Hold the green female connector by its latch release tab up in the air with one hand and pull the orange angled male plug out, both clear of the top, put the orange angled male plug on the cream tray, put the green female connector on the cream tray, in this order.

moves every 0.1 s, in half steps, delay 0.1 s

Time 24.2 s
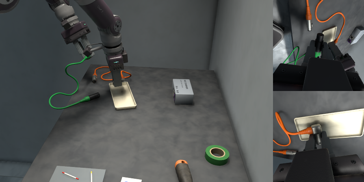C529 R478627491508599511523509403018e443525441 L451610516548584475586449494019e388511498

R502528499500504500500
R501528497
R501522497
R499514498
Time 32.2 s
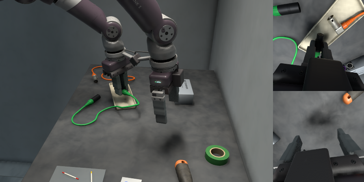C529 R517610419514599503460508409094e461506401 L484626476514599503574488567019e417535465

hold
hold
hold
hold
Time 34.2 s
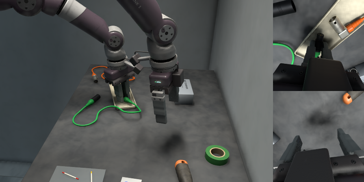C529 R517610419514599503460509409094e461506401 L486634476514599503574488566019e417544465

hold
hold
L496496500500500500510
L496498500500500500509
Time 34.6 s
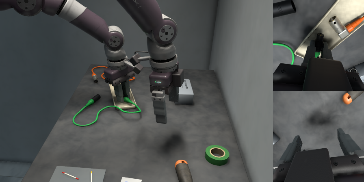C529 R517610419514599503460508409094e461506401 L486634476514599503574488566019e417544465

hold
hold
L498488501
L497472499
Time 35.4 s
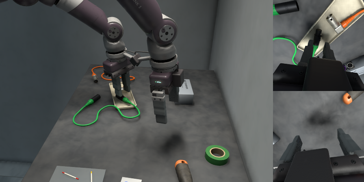C529 R517610419514599503460508409094e461506401 L485624476514599503574487566028e416535465

L454414504500500500540
L455428503500500500537
L467448503
L480472502499498503500
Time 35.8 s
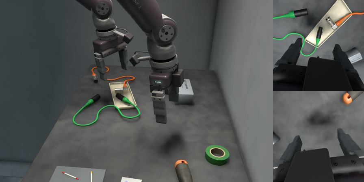C529 R517610419514599503460508409094e461506401 L477607477515599504574486566094e410514465

hold
L497496502
hold
R496498500 L496498500
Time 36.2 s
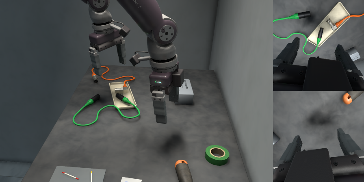C529 R518610419514599503460508409094e461506401 L475604477514599503574487566094e408511465

hold
hold
hold
hold
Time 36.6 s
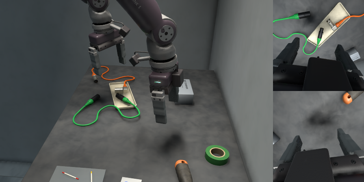C529 R517610419514599503460509409094e461506401 L475604477514599503574487566094e408511465

hold
hold
hold
hold
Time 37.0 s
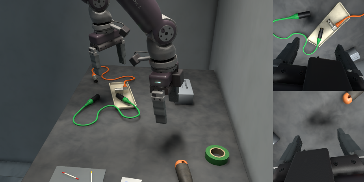C529 R517610419514599503460509409094e461506401 L475604477514599503574487566094e408511465

hold
hold
hold
hold
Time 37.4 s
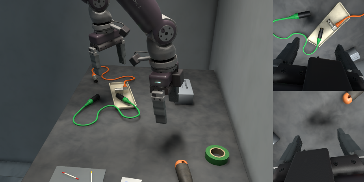C529 R517610419514599503460508409094e461506401 L475604477514599503574487566094e408511465

hold
hold
hold
hold
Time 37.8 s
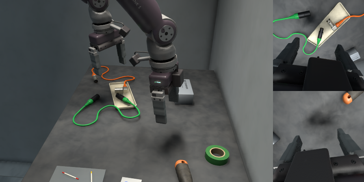C529 R517610419514599503460509409094e461506401 L475604477514599503574487566094e408511465

hold
hold
hold
hold
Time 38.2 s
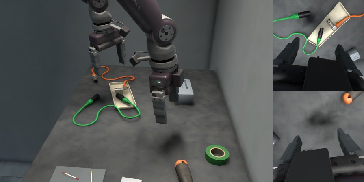C529 R517610419514599503460508409094e461506401 L475604477514599503574487566094e408511465

hold
hold
hold
hold
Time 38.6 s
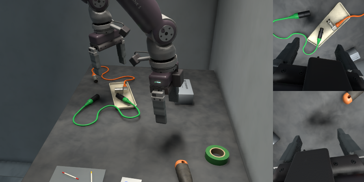C529 R517610419514599503460509409094e461506401 L475604477514599503574487566094e408511465

hold
hold
hold
hold
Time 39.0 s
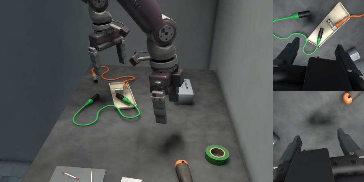C529 R517610419514599503460509409094e461506401 L475604477514599503574487566094e408511465

hold
hold
hold
hold
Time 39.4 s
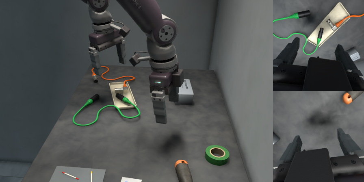C529 R517610419514599503460509409094e461506401 L475604477514599503574487566094e408511465

hold
hold
hold
hold
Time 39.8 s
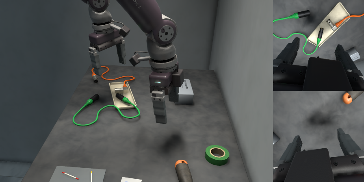C529 R517610419514599503460509409094e461506401 L475604477514599503574487566094e408511465

done
